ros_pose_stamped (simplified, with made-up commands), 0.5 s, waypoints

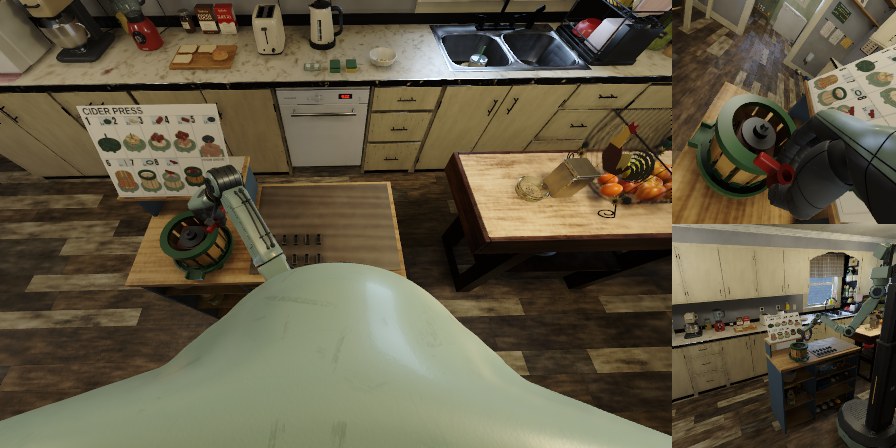R 514 416 1019, 0 -1 -100, 29 96 -1, 24, tips 20 35 148, 27 78 150, 5 79 150, -16 73 146. Base. Camera 97 2 1743, 50 1 -87, 3 -100 0
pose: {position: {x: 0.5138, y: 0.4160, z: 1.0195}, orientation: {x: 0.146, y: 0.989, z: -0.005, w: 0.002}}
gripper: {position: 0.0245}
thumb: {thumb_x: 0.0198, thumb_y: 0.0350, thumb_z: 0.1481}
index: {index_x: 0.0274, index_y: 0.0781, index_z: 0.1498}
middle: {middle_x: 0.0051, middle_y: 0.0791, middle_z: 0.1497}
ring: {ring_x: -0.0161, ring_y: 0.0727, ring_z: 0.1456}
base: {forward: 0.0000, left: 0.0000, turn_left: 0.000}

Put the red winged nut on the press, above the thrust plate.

pose: {position: {x: 0.4873, y: 0.5180, z: 1.0183}, orientation: {x: 0.006, y: 1.000, z: -0.002, w: -0.001}}
gripper: {position: 0.0098}
thumb: {thumb_x: 0.0217, thumb_y: 0.0579, thumb_z: 0.1408}
index: {index_x: 0.0271, index_y: 0.0636, index_z: 0.1454}
middle: {middle_x: 0.0054, middle_y: 0.0716, middle_z: 0.1471}
ring: {ring_x: -0.0161, ring_y: 0.0734, ring_z: 0.1456}
